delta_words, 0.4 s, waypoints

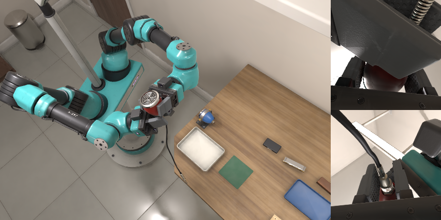R -141 801 408, 94 -35 -6, 10 11 99, 24. L -162 734 412, -54 -33 -78, 84 -22 -49, 60. Camera 1396, -14 87 47, 99 16 0

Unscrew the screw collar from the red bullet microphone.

R right 1 away 1 tipnear 6 ccw 27 tipleft 4 L up 1 close 10
